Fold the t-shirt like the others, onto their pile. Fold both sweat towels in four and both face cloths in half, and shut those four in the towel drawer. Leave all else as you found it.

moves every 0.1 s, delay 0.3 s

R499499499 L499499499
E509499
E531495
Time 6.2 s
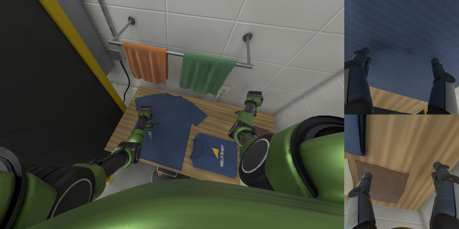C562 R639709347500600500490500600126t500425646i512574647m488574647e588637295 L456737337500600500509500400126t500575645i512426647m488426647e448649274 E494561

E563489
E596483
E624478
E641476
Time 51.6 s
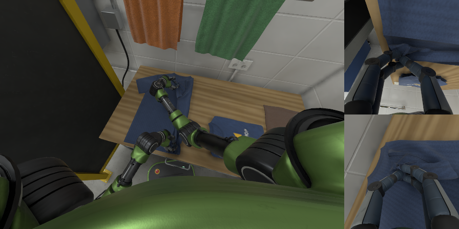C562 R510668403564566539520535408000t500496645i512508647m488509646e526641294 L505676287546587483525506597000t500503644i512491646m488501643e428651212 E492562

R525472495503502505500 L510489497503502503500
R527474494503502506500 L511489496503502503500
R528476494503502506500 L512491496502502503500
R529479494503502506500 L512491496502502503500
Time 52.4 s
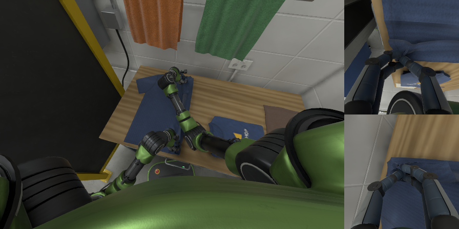C562 R524652401557571541512542410000t500496645i512508646m488509646e533645290 L510669286540591485529503596000t500503644i512491646m488501643e430653220 E492562

R534489493504503508500 L515496495503503505500
R535491492504503508500 L516496495503503505500
R535493492504504508500 L516497495503503505500
R535495491504504508500 L516497495503503504500
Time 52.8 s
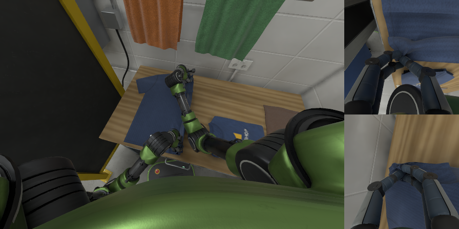C562 R533647399552574542506546411000t500496645i512508646m488509646e538647287 L514667285535593487531501595000t500503644i512491646m488501643e432655224 E492562

R535498491504503507500 L515499495502502504500
R534501491503503507500 L515500495502502504500
R533504490503502506500 L515502494502502504500
R533506490503503506500 L515503495502502503500
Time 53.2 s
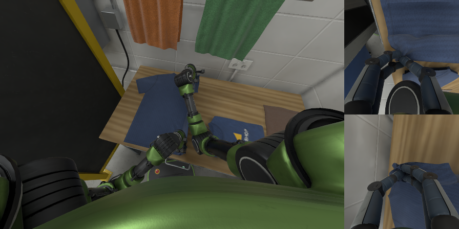C562 R544645397547577543498550413000t500496645i512508646m488509646e543649285 L519666284530595489534500594000t500503644i512491646m488501643e435655229 E492562

R533509490503503506500 L514504495502502503500
R533512491502503506500 L514505495502502503500
R531513491502502506500 L514505495502503504500
R530514491501503507500 L513506495502503504500
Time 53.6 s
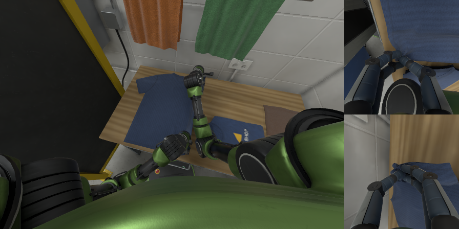C562 R555646395542579545492552415000t500496645i512508646m488509646e547651280 L523667282526596491537499593000t500503644i512491646m488501643e439656232 E492562

R529515492499504508500 L513507495502503504500
R528516492496505509500 L513507496502502504500
R527519493493506510500 L512508496502502504500
R526521493491506510500 L512509496502503504500
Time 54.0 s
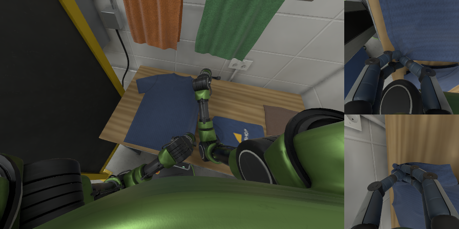C562 R566651392537581545485553417000t500496645i512508646m488509646e552653275 L528669281521597492539499592000t500503644i512491646m488501643e443656235 E492562

R525522494491506510500 L511510496502503504500
R524523494491506510500 L511510496502503504500
R524523494491506511500 L510511496503503504500
R524524494490506511500 L510510496503503504500
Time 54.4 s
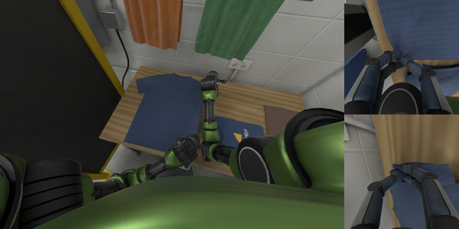C562 R574658390531588537475545414000t500496645i512508646m488509646e554653276 L532671280516598494542499591000t500503644i512491646m488501643e446656236 E492562

R524524493490506510500 L510510496502503504500
R524524493490505510500 L509510496502503505500
R524524494490505510500 L508510495502503505500
R524523494490505510500 L508510495502503505500
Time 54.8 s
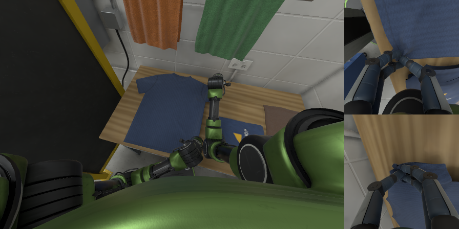C562 R581666388522594526465532412000t500496645i512508646m488509646e557652279 L535675279512599496545498589000t500503644i512491646m488501643e448656237 E492562

R523523494489505510500 L508510495502503504500
R521522495489505510500 L508510495502503504500
R520522495489505510500 L507511495502503505500
R518520496490505510500 L507510495502503505500
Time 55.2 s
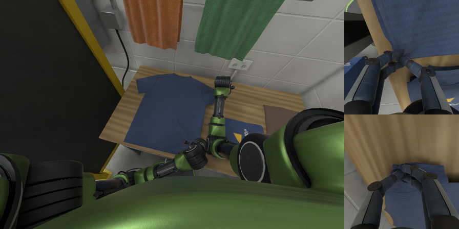C562 R588673386514598515458520412000t500496645i512508646m488509646e559651282 L537678278507600498547499588000t500503644i512491646m488501643e450656238 E492562

R513514496493503507500 L505507496
R507507498496502504500
R502502498 L500502498
hold
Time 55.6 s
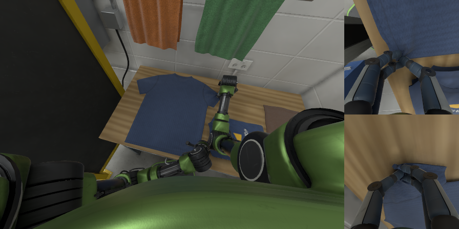C562 R595681384502600502451503413000t500496645i512508646m488509646e564648288 L540682277501600500551500586000t500503644i512491646m488501643e454656238 E492562

R499499499
hold
hold
hold
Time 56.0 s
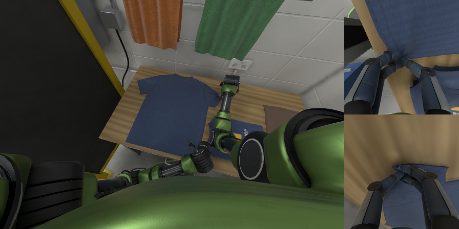C562 R596682384500600499450499413000t500496645i512508646m488509646e564648288 L541682277500600500551500586000t500503644i512491646m488501643e454656239 E492562

L499499499
L498499499
hold
hold
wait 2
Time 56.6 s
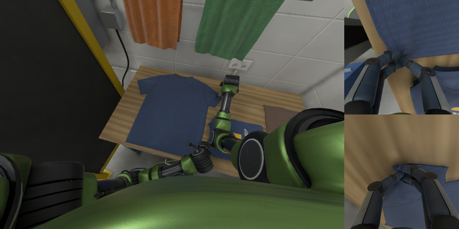C562 R596682384500600499450499413000t500496645i512508646m488509646e564648288 L540682277500600500551500586000t500503644i512491646m488501643e454656238 E492562

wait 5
R496495500502499498500 L497496499500499499500
R496494500 L495493500499498497500
L495493500
R498497499
hold
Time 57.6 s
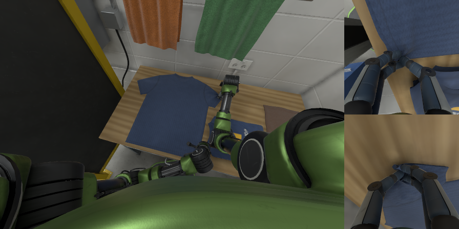C562 R595682384501600500451501413000t500496645i512508646m488509646e564648288 L540682277500600500551500586000t500503644i512491646m488501643e453656238 E492562

hold
hold
hold
hold
hold
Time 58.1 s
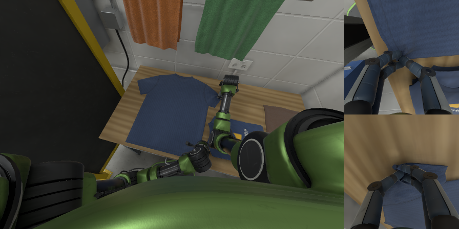C562 R595681384502600501451502413000t500496645i512508646m488509646e564648288 L539681277502600499550499587000t500503644i512491646m488501643e452656238 E492562

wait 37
R493490500503499498500 L494495500498498497500
R488481501505499496500 L490492501497496493500
R482475502507498494500 L486489502496495491500
R480473502509497493500 L486489502496495491500
R479474503510496491500 L488489502497495492500
R479476503510495490500 L489491502498496494500
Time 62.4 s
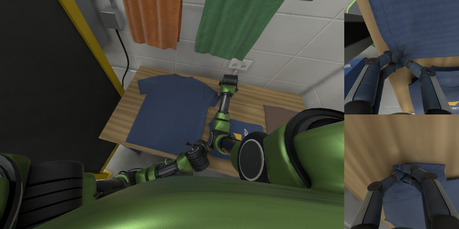C562 R592677385505600505452507412000t500496645i512508646m488509646e562649286 L537679277508600497547499588000t500503644i512491646m488501643e449656237 E492562

R479478503510495490500 L491492501498496495500
R478479503510494490500 L491492501498497495500
R477480503510494490500 L491493501497497495500
R476480503511494489500 L491493501498497495500
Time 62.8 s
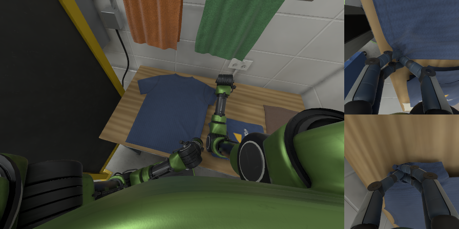C562 R586669386514598516458521412000t500496645i512508646m488509646e559651283 L534676278515599494543498591000t500503644i512491646m488501643e445656236 E492562

R476481504510495489500 L491493501498497495500
R475481504510495489500 L491494501498497496500
R474481505508495490500 L491494501498497496500
R473480505506494490500 L491494501498498496500
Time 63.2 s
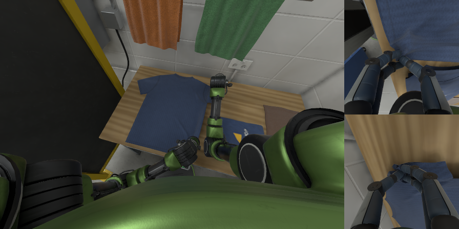C562 R580663388524593528467535412000t500496645i512508646m488509646e556652278 L532674279521597492539499592000t500503644i512491646m488501643e442656235 E492562

R472478506504494489500 L490494502498498496500
R471478506503494489500 L490494502498498497500
R469479506503494489500 L490494502498498497500
R469481506503494489500 L490495501498498497500
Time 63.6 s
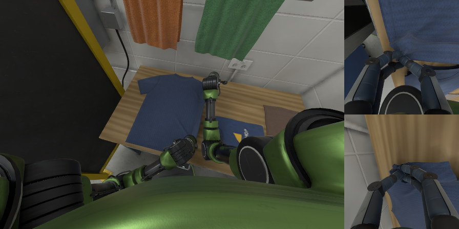C562 R572657390532588536476544413000t500496645i512508646m488509646e553653277 L529672280525596491537499593000t500503644i512491646m488501643e439656233 E492562

R468484506503494489500 L490496501498498496500
R468487506503494489500 L490497501498498496500
R468492507502494489500 L489498502498498496500
R468497507500494489500 L488499502498497496500
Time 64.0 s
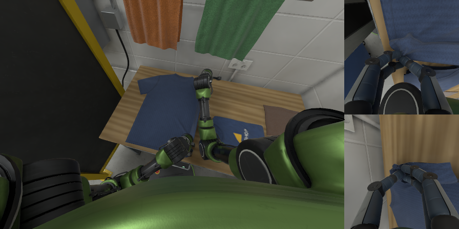C562 R563651392540582541487549414000t500496645i512508646m488508646e550652278 L526670280529595489535500594000t500503644i512491646m488501643e437656231 E492562

R467502508498495489500 L487501502497497496500
R467506508496495489500 L487502502497497496500
R467510507496496489500 L487504503497497495500
R468513507495496489500 L487505503497497495500
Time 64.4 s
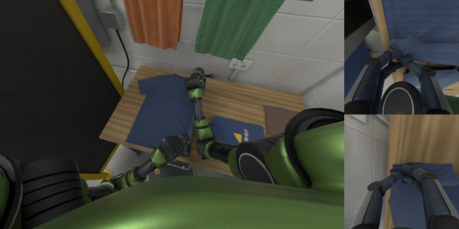C562 R553650395547577544499550413000t500496645i512508646m488508646e547651279 L523670281534593488532501595000t500503644i512491646m488501643e434655229 E492562

R469514507496496490500 L487505502497497495500
R470516507496496490500 L487506502498498496500
R472518506496496491500 L488506502498498496500
R473520506496497491500 L489508502498498496500
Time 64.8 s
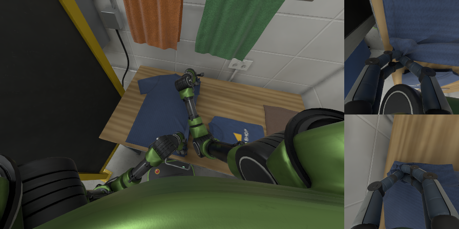C562 R544653397553573542507546411000t500496645i512508646m488508646e544650282 L520671282538591486530503595000t500503644i512491646m488501643e431655226 E492562

R474523505496497492500 L489508502497498496500
R476523505496497492500 L490509502497498497500
R484517503 L493507501498498497500
R491510502 L496504500
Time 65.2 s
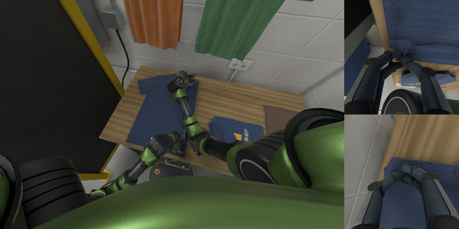C562 R536659399559569541515541410000t500496645i512508646m488508646e540649284 L516673283543589484528504596000t500503644i512491646m488501643e428654221 E492562

hold
hold
R500500499
hold
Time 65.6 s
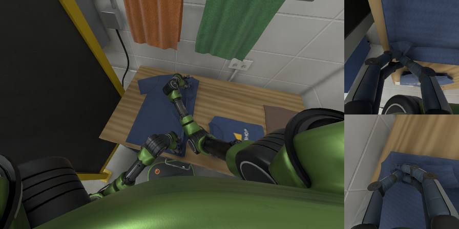C562 R530664401562567540519537409000t500496645i512508646m488508646e537648286 L514675284546587483526505596000t500503644i512491646m488501643e427653217 E492562

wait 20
R495504501499500498500 L498501500
R489508502499499497500 L495503501
R485512504498499497500 L493505501499499499500
R483514504498499497500 L492506501
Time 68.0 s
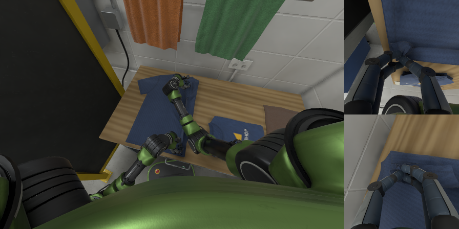C562 R530664401562567540519537409000t500496645i512508646m488508646e537648286 L514675284546587483526505596000t500503644i512491646m488501643e427652217 E492562

R482515504498499497500 L492506502499499498500
R482515504498499497500 L492506501499499498500
R483516504499499497500 L492506501
R483516503499499497500 L492506501499499499500
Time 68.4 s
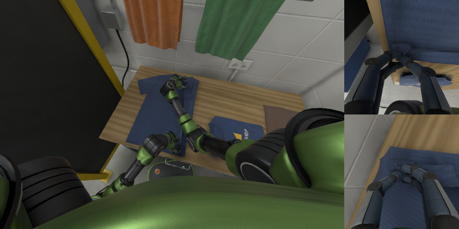C562 R526668402564566539521534408000t500496645i512508646m488508646e535646288 L512677284547587483525506597000t500503644i512491646m488501643e427652215 E492562

R483516503499499498500 L493506501499499499500
R484516503499499498500 L493507500
R484516503499499498500 L493507500499499499500
R485516503 L493507499
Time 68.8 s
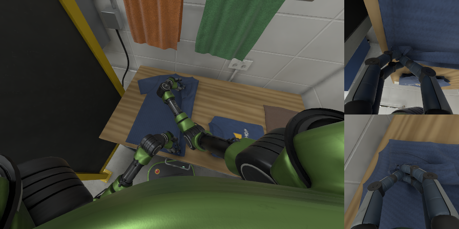C562 R520673404566564539523532408000t500496645i512508646m488508646e531644291 L509679285548586482525506597000t500503644i512491646m488501643e426651213 E492562

R489512502499499499500 L495505499
hold
hold
hold
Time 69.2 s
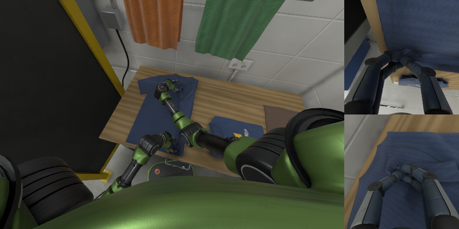C562 R515678405567563539524530408000t500496645i512508646m488508646e528642293 L507681285549585482524507597000t500503644i512491646m488501643e426651210 E492562

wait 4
L501500499
hold
hold
Rt500529480i500477487m500478488 Lt500473481i500524487m500513492
